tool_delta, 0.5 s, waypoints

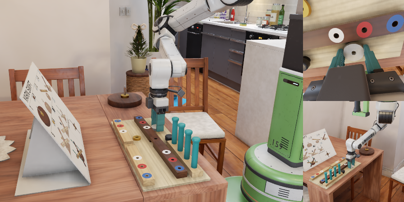R 34 463 1068, 0 100 0, -31 0 95, 47. Base. Camera 485, 1 32 95, 100 -2 0

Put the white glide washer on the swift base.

R501514462500500504491 B500500500
